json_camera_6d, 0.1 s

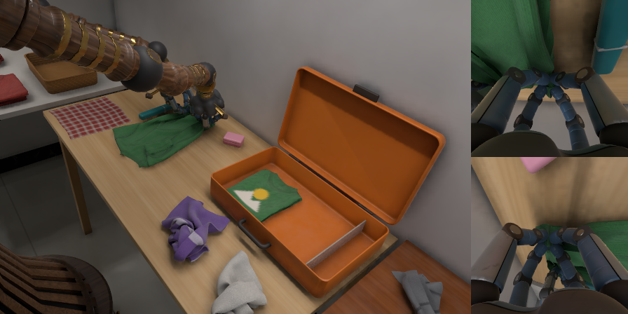R -113 -152 1514, -2 49 87, -100 -8 2, 11, tips 0 -16 175, 12 0 173, -2 15 174, -13 -2 173. L -216 -209 1576, 30 67 68, -93 5 36, 8, tips 0 15 176, 14 1 174, 3 -13 175, -12 0 174. Base. Camera 850, 8 -79 -61
{"right": {"position": [-0.113, -0.152, 1.514], "rotation": [-0.075, 0.871, -0.486, -0.997, -0.076, 0.019], "gripper": 0.011, "thumb": [0.000, -0.016, 0.175], "index": [0.012, 0.000, 0.173], "middle": [-0.002, 0.015, 0.174], "ring": [-0.013, -0.002, 0.173]}, "left": {"position": [-0.216, -0.209, 1.576], "rotation": [-0.203, 0.742, -0.638, -0.933, 0.051, 0.356], "gripper": 0.008, "thumb": [0.000, 0.015, 0.176], "index": [0.014, 0.001, 0.174], "middle": [0.003, -0.013, 0.175], "ring": [-0.012, 0.000, 0.174]}, "base": [0.000, 0.000, 0.000]}

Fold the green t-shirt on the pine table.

{"right": {"position": [-0.114, -0.151, 1.513], "rotation": [-0.075, 0.871, -0.486, -0.997, -0.076, 0.019], "gripper": 0.000, "thumb": [0.000, -0.001, 0.166], "index": [-0.007, 0.000, 0.160], "middle": [0.000, -0.006, 0.160], "ring": [0.007, 0.000, 0.160]}, "left": {"position": [-0.216, -0.209, 1.576], "rotation": [-0.203, 0.743, -0.638, -0.933, 0.051, 0.356], "gripper": 0.000, "thumb": [0.000, -0.001, 0.165], "index": [-0.008, 0.000, 0.159], "middle": [0.000, 0.010, 0.159], "ring": [0.010, 0.000, 0.160]}, "base": [0.000, 0.000, -0.001]}
